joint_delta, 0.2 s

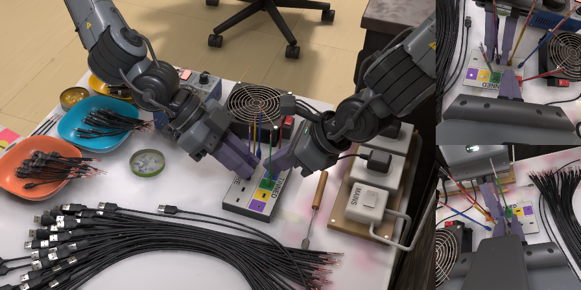R joints 24 25 -60 76 -35 -2 19, 424 24 53, 16 77 -61, 98 -20 0, 16. L joints 51 33 -97 75 -37 13 -156, 405 67 44, -13 -63 -76, -98 20 0, 0. Torso joints 338. Base. Camera 1107 116 780, -70 -15 -70, -19 98 -2

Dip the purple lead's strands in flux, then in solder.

L500500500501500499500501 B500500500
